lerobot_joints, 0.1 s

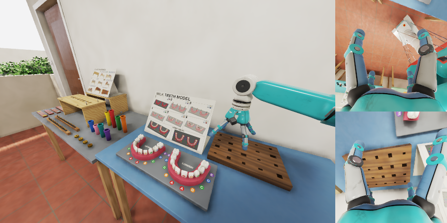R joints 9 51 -5 101 52 -101 39, 374 -478 968, 0 -2 -100, 91 -41 1, 126, tips 0 -73 123, 96 0 109, 0 73 123, -91 0 113. L joints 101 39 -52 94 -71 113 -7, 392 90 1364, 0 0 -100, 0 -100 0, 126, tips 0 73 123, 73 0 123, 0 -73 123, -73 0 123. Torso joints 618. Base. Head -29 23. Camera 157 -44 1249, 81 -44 -39, -48 -88 0
{"right_j1.pos": 8.6, "right_j2.pos": 51.4, "right_j3.pos": -5.3, "right_j4.pos": 100.7, "right_j5.pos": 52.1, "right_j6.pos": -100.8, "right_j7.pos": 38.6, "right_grip.pos": 100, "right_thumb_x.pos": 0.0, "right_thumb_y.pos": -73.0, "right_thumb_z.pos": 122.8, "right_index_x.pos": 95.9, "right_index_y.pos": 0.0, "right_index_z.pos": 108.7, "right_middle_x.pos": 0.0, "right_middle_y.pos": 72.6, "right_middle_z.pos": 123.0, "right_ring_x.pos": -91.0, "right_ring_y.pos": 0.0, "right_ring_z.pos": 113.0, "left_j1.pos": 100.7, "left_j2.pos": 39.3, "left_j3.pos": -52.5, "left_j4.pos": 93.8, "left_j5.pos": -70.9, "left_j6.pos": 113.0, "left_j7.pos": -7.5, "left_grip.pos": 100, "left_thumb_x.pos": 0.0, "left_thumb_y.pos": 72.7, "left_thumb_z.pos": 123.1, "left_index_x.pos": 72.8, "left_index_y.pos": 0.0, "left_index_z.pos": 123.1, "left_middle_x.pos": 0.0, "left_middle_y.pos": -72.8, "left_middle_z.pos": 123.1, "left_ring_x.pos": -72.8, "left_ring_y.pos": 0.0, "left_ring_z.pos": 123.1, "t1.pos": 618.4, "forward.pos": 0.0, "left.pos": 0.0, "turn_left.pos": 0.0, "pan.pos": -28.5, "tilt.pos": 23.0}

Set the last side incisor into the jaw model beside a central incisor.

{"done": true}
